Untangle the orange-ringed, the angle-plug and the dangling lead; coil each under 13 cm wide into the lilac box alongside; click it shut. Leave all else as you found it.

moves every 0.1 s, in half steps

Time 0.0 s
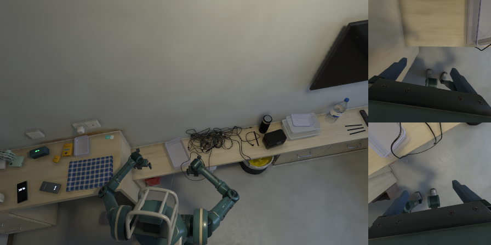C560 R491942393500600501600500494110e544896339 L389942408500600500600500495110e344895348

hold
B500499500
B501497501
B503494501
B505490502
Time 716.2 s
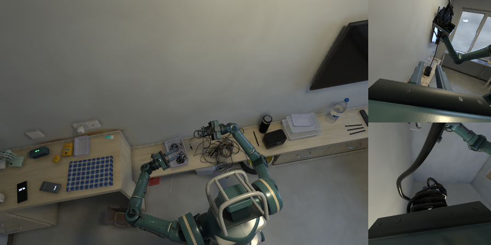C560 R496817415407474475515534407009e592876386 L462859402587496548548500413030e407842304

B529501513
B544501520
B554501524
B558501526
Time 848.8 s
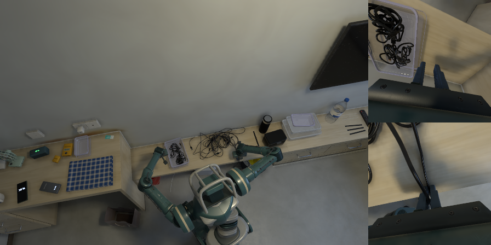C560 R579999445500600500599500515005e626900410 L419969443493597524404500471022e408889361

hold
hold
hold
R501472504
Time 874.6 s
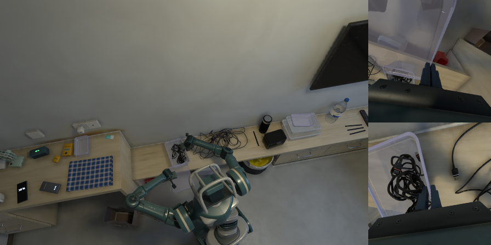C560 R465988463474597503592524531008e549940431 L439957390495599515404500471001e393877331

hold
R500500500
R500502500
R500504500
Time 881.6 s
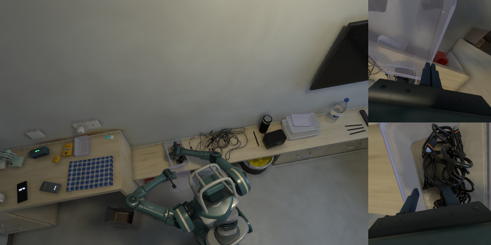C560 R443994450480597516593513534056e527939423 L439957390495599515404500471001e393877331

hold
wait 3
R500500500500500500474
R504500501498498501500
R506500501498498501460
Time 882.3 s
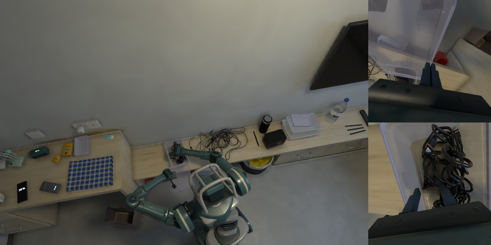C560 R443994450480597515593514534043e527939423 L439957390495599515404500471001e393877331

R508502502500498502460
R508500502500500500466
R509500506
R505500505
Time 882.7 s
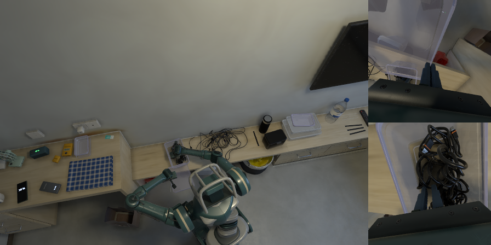C560 R445994450480597514593514535012e529940424 L439957390495599515404500471001e393877331

R502500507
R502500507
hold
hold
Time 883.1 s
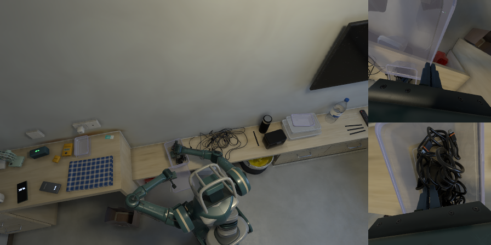C560 R446994451480597514593514535004e529940424 L439957390495599515404500471001e393877331

hold
R501500502
R505500505
R508500510
R508500510
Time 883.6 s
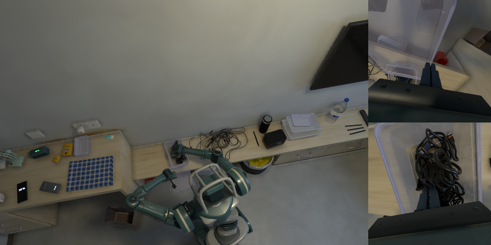C560 R446994452480597514593514535004e530940425 L439957390495599515404500471001e393877331

R508500510
R506500508
R508500508
R508498510
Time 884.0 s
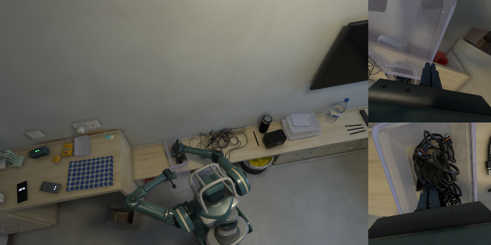C560 R448994454480597514593514535004e531940426 L439957390495599515404500471001e393877331

R508498510
R508500510
R506500508
R505500505
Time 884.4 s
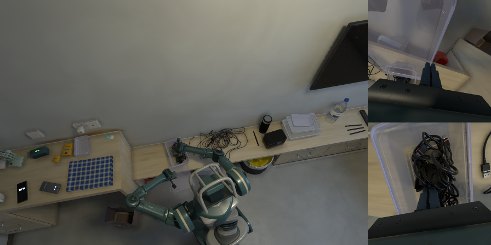C560 R450993456480597514593514535004e533940426 L439957390495599515404500471001e393877331

hold
hold
hold
R497500495
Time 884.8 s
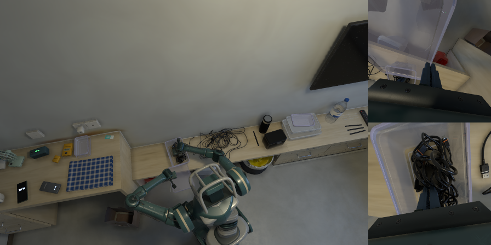C560 R450993456480597514593514535004e533940426 L439957390495599515404500471001e393877331

R494500490
R493500486
R493500486
R495500488
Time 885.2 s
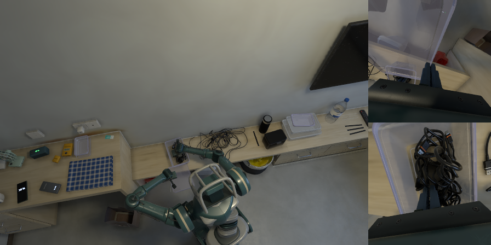C560 R448993454480597514593514535004e532940426 L439957390495599515404500471001e393877331

R494500490500500500512
R498500493
hold
hold
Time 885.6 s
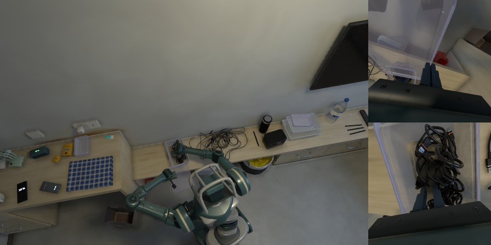C560 R448993453480597514593514535016e532940425 L439957390495599515404500471001e393877331

R500498500
R502488499
R505474497
R507468496
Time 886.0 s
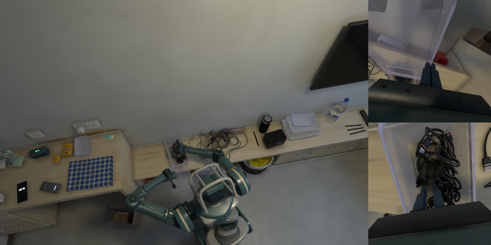C560 R449990452480597514593514534016e532940426 L439957390495599515404500471001e393877331

R507468496
R505468495
R504468499500500500540
R501470504500500500540
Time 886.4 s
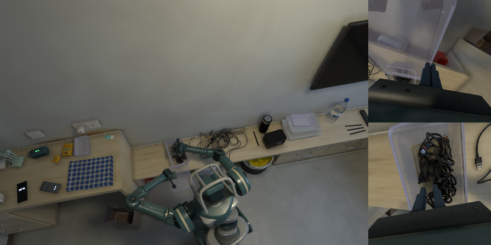C560 R450983452480597515593514535022e534939428 L439957390495599515404500471001e393877331

R497474512500500500540
R489478518500500498540
R486484525500500498540
R481486535500500498540
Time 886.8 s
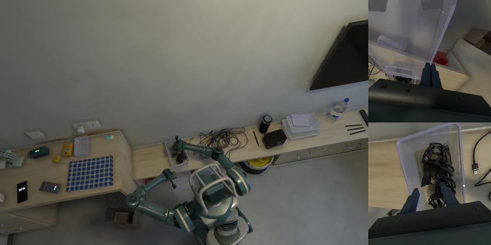C560 R448979456481597515593513535058e531935428 L439957390495599515404500471001e393877331

R478488540500500498536
R477488544
R475490543500500498500
R475490543
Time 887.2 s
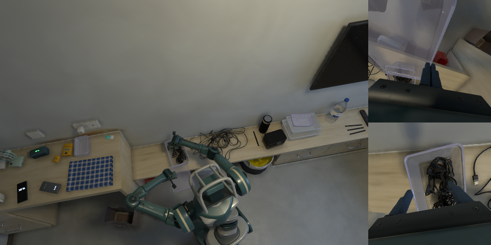C560 R443977465482597514593512535090e523928427 L439957390495599515404500471001e393877331

R476490539502500499500
R485492527
hold
hold
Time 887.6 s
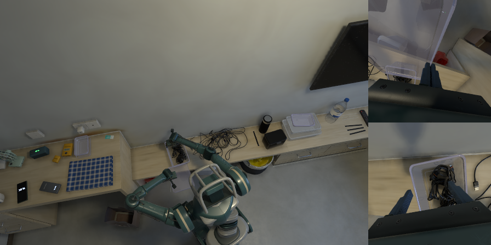C560 R440975469483597515593511535090e516922425 L439957390495599515404500471001e393877331

hold
R506506483500496498462
R510508467501488494500
R512510460499484494500
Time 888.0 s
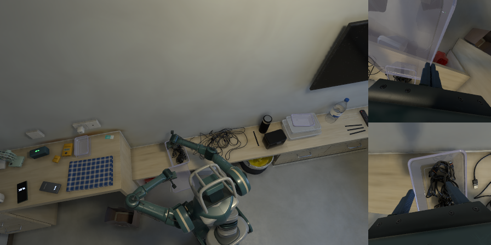C560 R441976465484598515591509540076e518925426 L439957390495599515404500471001e393877331

R510508459499484494500e521516507
R510510457499486496500e522514510
R512510460499486494500e519516505
R510514465499486494500
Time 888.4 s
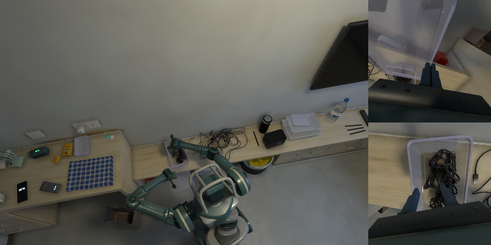C560 R444978457486598513587505549052e522928427 L439957390495599515404500471001e393877331

R507516473499486496500
R502520482499492498500
R500526490
R497530497
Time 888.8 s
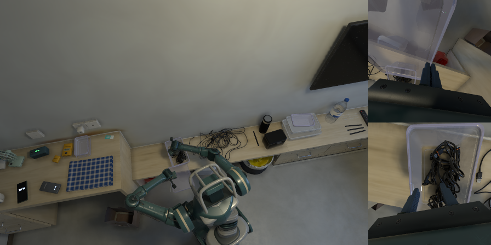C560 R444983453487598512584504553052e523931426 L439957390495599515404500471001e393877331

R498530501
R498520501
hold
hold
hold
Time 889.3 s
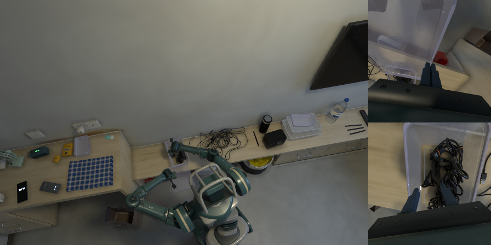C560 R444986454488598512585504553052e522933425 L439957390495599515404500471001e393877331

R499514504500500500506
R499526504
R499534504
R501534506500500500514
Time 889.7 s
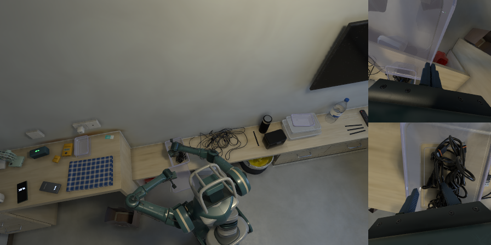C560 R443990455487598512584504553061e522933424 L439956390495599515404500471001e393877331

R501532506
R501530502
R504528501
hold
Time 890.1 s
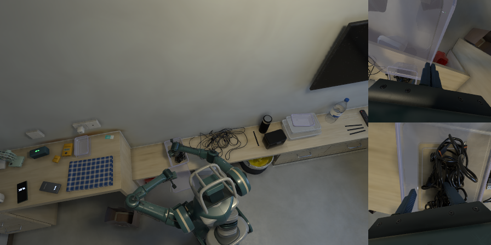C560 R443992455486598513584505554070e521934423 L439957389495599515404500471001e393877331

hold
hold
R504520499
R504522499
